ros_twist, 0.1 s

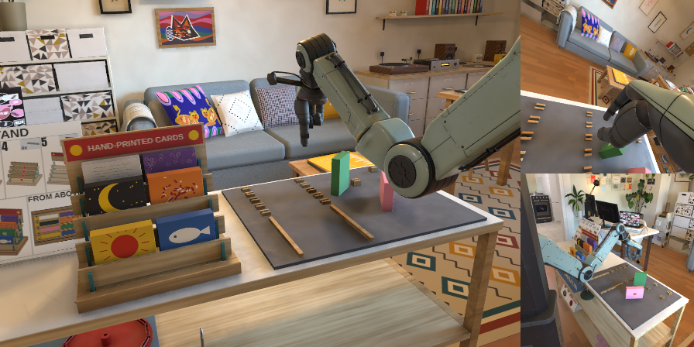R 428 -589 175, 2 -3 -100, -4 -100 3, 8, tips 19 37 149, 21 75 150, 8 52 90, -13 48 80. Base. Camera 463 467 469, 8 -93 -35, -100 -7 -4

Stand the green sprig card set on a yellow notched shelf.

twist: {linear: {x: 0.056, y: -0.149, z: -0.066}, angular: {x: 0.00, y: 0.00, z: 0.00}}
gripper: {position: 0.008}
thumb: {thumb_x: 0.000, thumb_y: 0.000, thumb_z: 0.000}
index: {index_x: 0.000, index_y: 0.000, index_z: 0.000}
middle: {middle_x: 0.000, middle_y: 0.000, middle_z: 0.000}
ring: {ring_x: 0.000, ring_y: 0.000, ring_z: 0.000}
cmd_vel: {linear: {x: 0.000, y: 0.000}, angular: {z: 0.00}}
